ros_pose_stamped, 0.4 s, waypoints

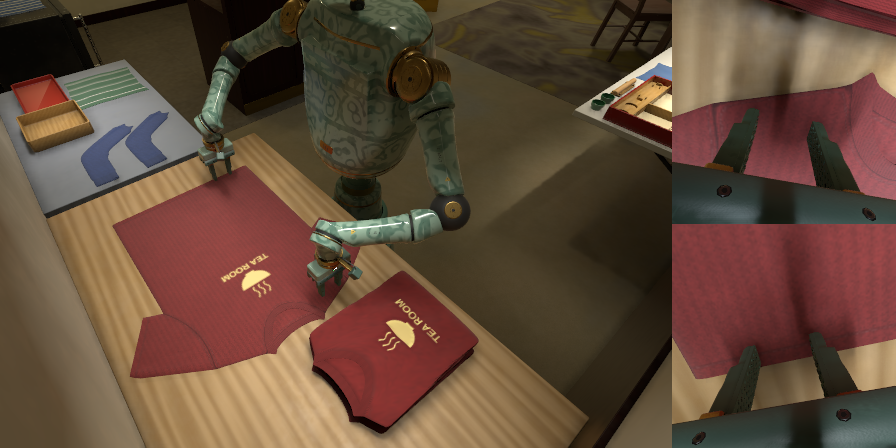R 373 -322 33, 1 0 -100, 100 -2 1, 47. L 380 298 29, 0 0 -100, 100 -2 0, 46. Base. Camera 771 786 949, -44 -52 -73, -77 64 0
right_pose: {position: {x: 0.3726, y: -0.3218, z: 0.0330}, orientation: {x: 0.714, y: 0.700, z: 0.002, w: 0.005}}
right_gripper: {position: 0.0467}
left_pose: {position: {x: 0.3803, y: 0.2979, z: 0.0288}, orientation: {x: -0.715, y: -0.699, z: 0.001, w: 0.002}}
left_gripper: {position: 0.0460}
base: {forward: 0.0000, left: 0.0000, turn_left: 0.000}

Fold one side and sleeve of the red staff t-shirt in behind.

right_pose: {position: {x: 0.3724, y: -0.3213, z: 0.0196}, orientation: {x: 0.714, y: 0.700, z: 0.001, w: 0.005}}
left_pose: {position: {x: 0.3836, y: 0.2989, z: 0.0149}, orientation: {x: -0.713, y: -0.701, z: 0.002, w: -0.001}}
base: {forward: 0.0000, left: 0.0000, turn_left: -0.001}
